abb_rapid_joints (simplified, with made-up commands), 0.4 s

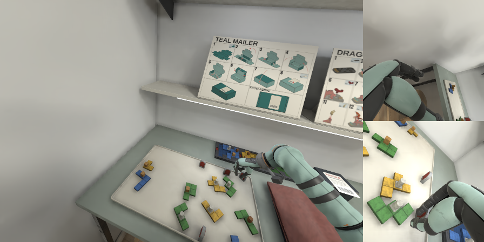R joints -22 57 48 115 114 -90 1, 330 -511 79, -1 0 -100, 93 36 -1, 2, tips 13 28 105, 13 49 106, 5 37 62. L joints -58 9 37 137 154 -80 46, 163 295 115, 35 -92 15, -85 -24 47, 81, tips 13 10 103, 18 -89 104, 3 -90 105. Torso joints 165. Base. Head -33 18. Camera 192 -51 526, 71 -51 -49, -52 -84 12
T_ROB_R: MoveAbsJ [-22.5,56.9,48.2,115.4,113.7,-89.9,0.6], v10, fine, tool0;
T_ROB_R: g_MoveTo 2.1;
T_ROB_R: Set_thumb [12.9,28.0,104.7];
T_ROB_R: Set_index [13.4,48.9,106.1];
T_ROB_R: Set_middle [5.5,36.6,62.2];
T_ROB_L: MoveAbsJ [-57.6,8.7,37.0,137.2,154.2,-80.0,46.0], v10, fine, tool0;
T_ROB_L: g_MoveTo 80.6;
T_ROB_L: Set_thumb [12.7,10.3,103.3];
T_ROB_L: Set_index [17.8,-89.0,104.3];
T_ROB_L: Set_middle [3.4,-89.5,105.3];
Set_torso [165.5];
Set_base [0.0,0.0,0.0];
Set_head [-32.5,18.2];

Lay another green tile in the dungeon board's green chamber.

T_ROB_R: MoveAbsJ [-20.5,54.0,42.1,119.9,108.2,-86.8,0.6], v150, fine, tool0;
T_ROB_R: g_MoveTo 14.8;
T_ROB_R: Set_thumb [12.9,19.9,104.5];
T_ROB_R: Set_index [12.7,58.8,105.3];
T_ROB_R: Set_middle [5.5,36.6,62.4];
Set_base [0.0,0.1,0.0];
